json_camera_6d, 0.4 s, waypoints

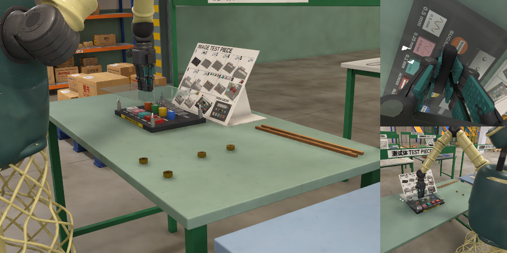R -178 -163 1839, 2 96 29, 75 -20 63, 16. Base. Camera 466, -3 -96 -27
{"arm": {"position": [-0.178, -0.163, 1.839], "rotation": [-0.658, -0.204, 0.725, 0.752, -0.203, 0.627], "gripper": 0.016}, "base": [0.000, 0.000, 0.000]}

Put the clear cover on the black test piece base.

{"arm": {"position": [-0.128, -0.136, 1.797], "rotation": [-0.522, -0.224, 0.823, 0.852, -0.168, 0.495], "gripper": 0.000}, "base": [0.000, 0.000, 0.000]}
